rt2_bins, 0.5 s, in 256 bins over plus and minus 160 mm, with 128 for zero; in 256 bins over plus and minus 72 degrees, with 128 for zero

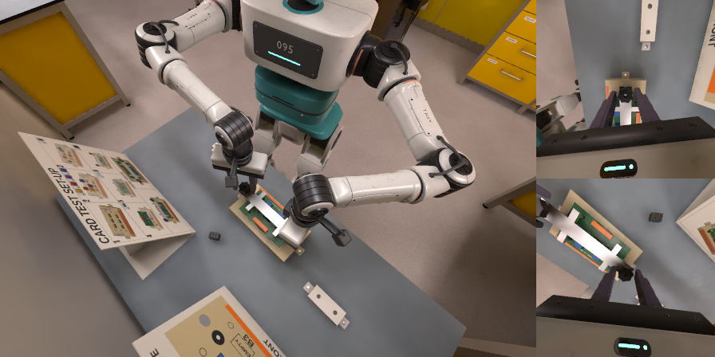R 445 58 110, 0 0 -100, 32 -95 0, 43. L 487 258 110, 0 0 -100, 100 -5 0, 43. Base. Camera 679 283 754, -40 -25 -88, -54 84 1

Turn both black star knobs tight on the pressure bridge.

0 128 128 128 129 128 234 170 128 128 128 128 128 162 189 128 128 128
